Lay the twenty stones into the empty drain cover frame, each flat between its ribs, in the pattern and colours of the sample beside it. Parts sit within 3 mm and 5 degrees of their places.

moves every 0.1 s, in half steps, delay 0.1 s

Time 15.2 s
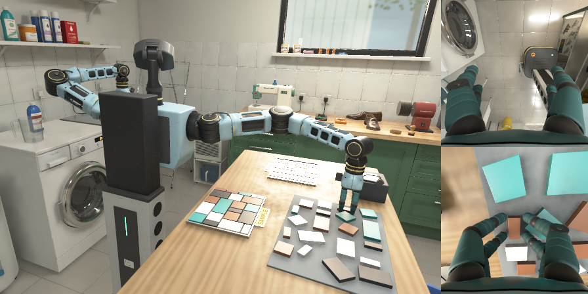C518 R616616466500600500456500410022t519482631i519520631m481520631r481480631e559551518 L376571617499600499593501463112t519566631i519434631m481434631r481566631e321529561

Rt500502499i500497499m500497499r500503499
Rt500507497i500488496m500489496r500511496
Rt500512494i500480491m500480491r500520491
Rt500515494i500476489m500477489r500523489 L493504496
hold
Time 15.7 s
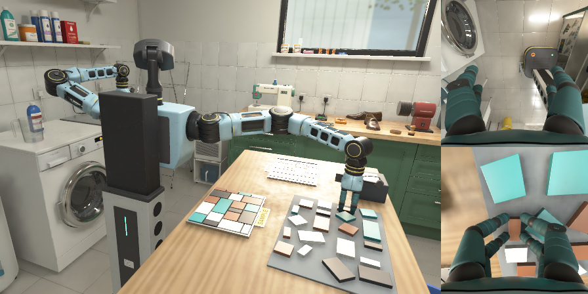C518 R616616466500600500456500410014t519485630i519516630m481516630r481484630e559551518 L376571617499600499593501463112t519566631i519434631m481434631r481566631e321529561

R494500500t500508497i500484494m500485494r500515494
R494486500
R493470504
R486458519
R476456541498498501500
R464462571495496503500t500509497i500483493m500484493r500516493
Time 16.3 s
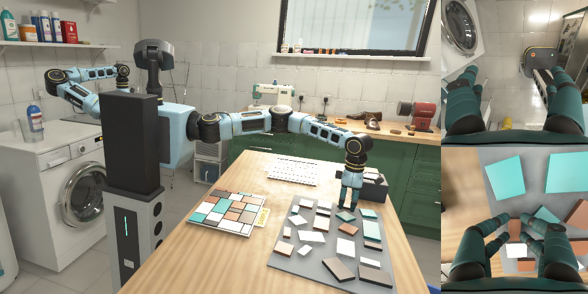C518 R615613467500600500456500410014t519485630i519516631m481516630r481484630e558549519 L376571617499600500593501463112t519566631i519434631m481434631r481566631e321529561

R453470595495494503500t500511496i500481492m500481492r500519492
R444478611495494503500t500512495i500479490m500479490r500521490
R441484616495494503500t500513495i500478489m500478490r500522490e448504612
R440492620495494505500
R440498620496494505500i500478490
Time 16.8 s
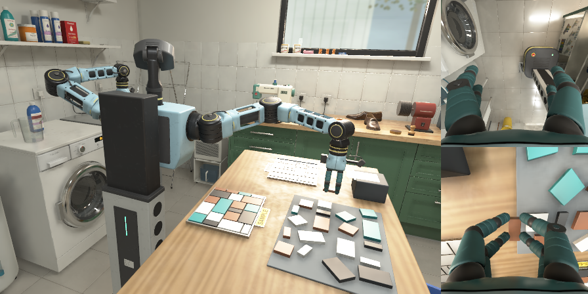C518 R607606486500600496459497409014t519485630i519516630m481516630r481484630e551545541 L376571617499600499593501463112t519566631i519434631m481434631r481566631e321529561

R440506620496494505500
R440512620496494505500
R444516613496494505500
R449522602496494505500
R459526582497496503500
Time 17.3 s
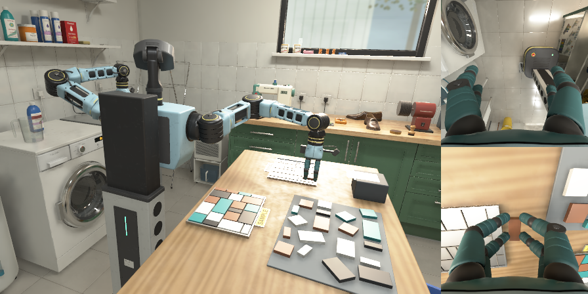C518 R595607511498600493463492408013t519486630i519515630m481515630r481484630e534546562 L376571617499600500593501463112t519566631i519434631m481434631r481566631e321529561

R469530560497496503500
R480524534
R489516516t499508497i500485494m500485494r500515494
hold
hold
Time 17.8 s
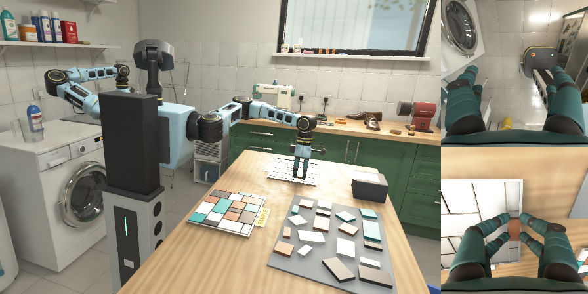C518 R590612523496599490465490407014t519485630i519515630m481516630r481484630e525549568 L376571617499600499593501463112t519566631i519434631m481434631r481566631e321529561

hold
hold
R499502498500498500500
R501504496
R499512496
R499518498t500506498i500488496m500488496r500512496
